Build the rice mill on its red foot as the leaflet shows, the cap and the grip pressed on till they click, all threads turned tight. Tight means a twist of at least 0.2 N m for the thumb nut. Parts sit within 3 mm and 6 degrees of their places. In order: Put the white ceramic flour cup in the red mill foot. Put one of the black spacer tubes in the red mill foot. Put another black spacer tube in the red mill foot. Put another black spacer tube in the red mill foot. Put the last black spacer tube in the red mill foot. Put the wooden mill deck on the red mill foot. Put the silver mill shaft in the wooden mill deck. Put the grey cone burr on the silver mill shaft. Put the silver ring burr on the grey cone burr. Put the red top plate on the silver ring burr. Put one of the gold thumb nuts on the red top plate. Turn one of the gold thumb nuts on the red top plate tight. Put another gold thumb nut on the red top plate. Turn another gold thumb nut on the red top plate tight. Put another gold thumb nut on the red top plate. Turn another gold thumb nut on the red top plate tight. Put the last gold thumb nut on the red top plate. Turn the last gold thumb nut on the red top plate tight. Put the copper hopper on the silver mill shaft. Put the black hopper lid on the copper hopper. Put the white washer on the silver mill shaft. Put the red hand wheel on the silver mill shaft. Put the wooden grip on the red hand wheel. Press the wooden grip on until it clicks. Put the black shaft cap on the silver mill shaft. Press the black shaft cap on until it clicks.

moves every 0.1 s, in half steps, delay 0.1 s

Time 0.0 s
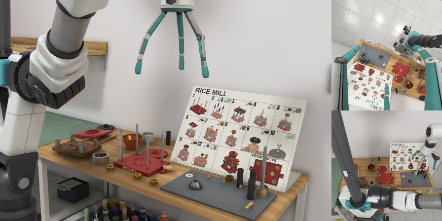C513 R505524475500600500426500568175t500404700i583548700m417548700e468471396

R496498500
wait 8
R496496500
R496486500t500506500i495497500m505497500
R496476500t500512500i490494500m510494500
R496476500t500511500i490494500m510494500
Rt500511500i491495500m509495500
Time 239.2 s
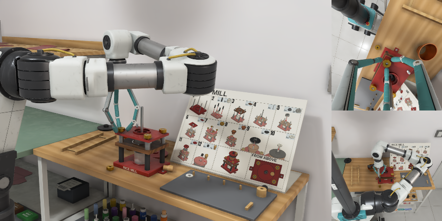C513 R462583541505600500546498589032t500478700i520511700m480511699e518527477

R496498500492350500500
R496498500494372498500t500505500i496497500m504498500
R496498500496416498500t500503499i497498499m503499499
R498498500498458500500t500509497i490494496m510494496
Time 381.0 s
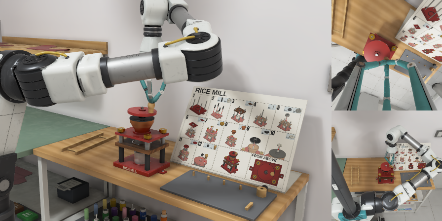C513 R489555535500600500579500438001t500494700i506504700m494503700e517513457

R545484476500526500500t500487500i511506500m489506500
R568506463500536500500
R588530454500546500500m497502500
R596546449500550498500
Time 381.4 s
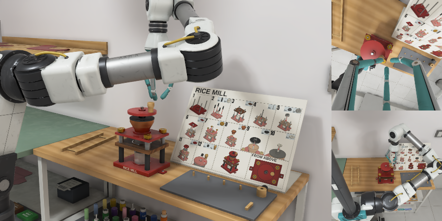C513 R496553531500600500569500428027t500480699i517510699m482510699e517516450

R598556449500550498500
R598560449500550498500
R598560449500550498500
R598560449502552498500
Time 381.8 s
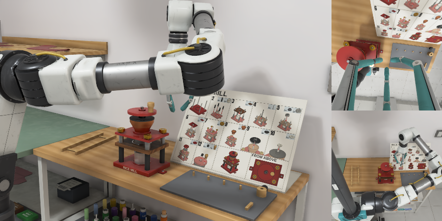C513 R513563523500600500546500411028t500479699i517510699m482510699e516522439

R598558451502552498500
R598558449500550498500
R598558451500550498500
R596560451500550498500
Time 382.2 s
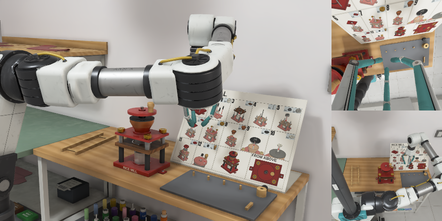C513 R529572515500600500519500402028t500479699i517510699m482510699e513526430

R596560449500552498500
R598558449500550498500
R598558449500550498500
R598558449502550498500
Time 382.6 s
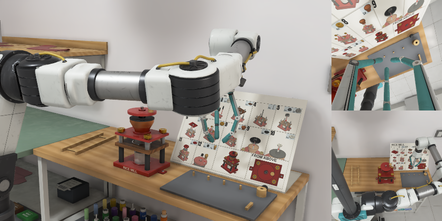C513 R545582508500600500491500400028t500479699i517510699m482510699e512528426

R598560449502552496500
R598560449500552496500
R596558451500550498500
R594556453500548498500
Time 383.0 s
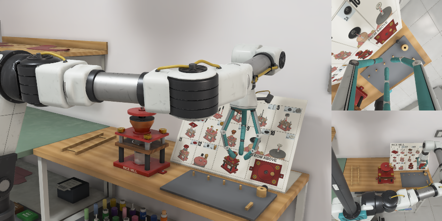C513 R562593499501600500463501407028t500479699i517510699m482510699e512529425

R578546460502540498500e509502514
R558534467500532496500e507500514
R533520478500520498500e506498510
R515508489e502498508
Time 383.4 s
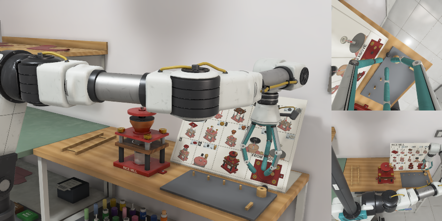C513 R574600493501600500444501417028t500479699i517510699m482510699e512530427

hold
hold
hold
hold
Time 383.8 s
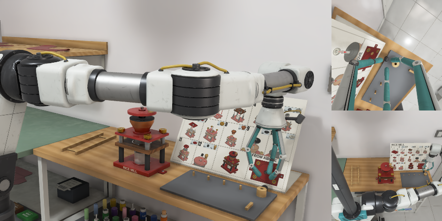C513 R576601492501600500441501419028t500479699i517510699m482510699e512529427

hold
R494518502
R494540502500500502500
R494558502
R496558500
